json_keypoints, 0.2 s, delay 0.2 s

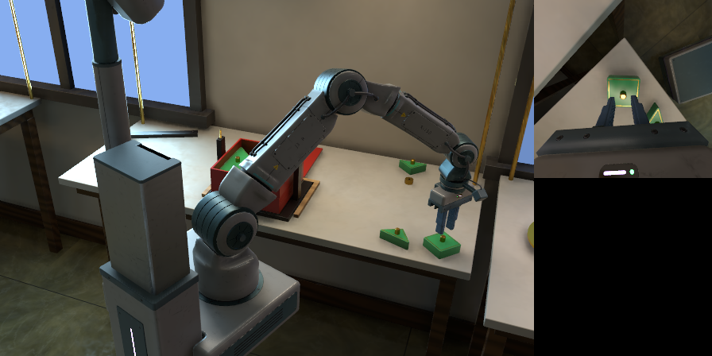R 582 -285 72, 0 0 -100, -96 30 0, 28. Base. Camera -669 -735 939, 66 56 -50, 65 -76 0
{"arm": {"points": [582.1, -284.6, 192.0, 604.8, -291.6, 72.0, 559.2, -277.5, 72.1]}, "base": [0.0, 0.0, 0.000]}

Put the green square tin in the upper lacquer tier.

{"arm": {"points": [581.8, -284.0, 164.8, 604.5, -291.0, 44.8, 558.9, -276.8, 44.8]}, "base": [0.1, 0.0, 0.000]}
